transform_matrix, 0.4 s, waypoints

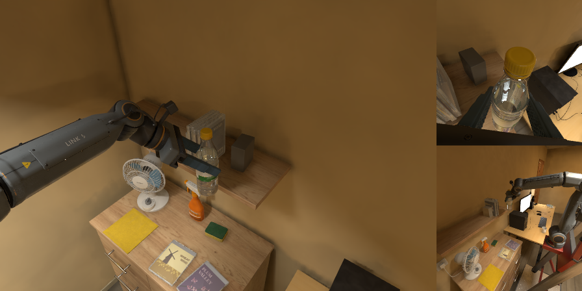R 532 -44 632, 60 -46 -65, -60 -80 0, 61. Camera 67 -434 1164, 62 49 -61, 62 -79 -1
matrix: 0.520 -0.605 0.603 0.532 -0.390 -0.796 -0.462 -0.044 0.760 0.005 -0.650 0.632; gripper: 0.061

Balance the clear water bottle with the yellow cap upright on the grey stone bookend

matrix: 0.535 -0.548 0.642 0.616 -0.352 -0.836 -0.421 -0.039 0.768 -0.001 -0.640 0.722; gripper: 0.051
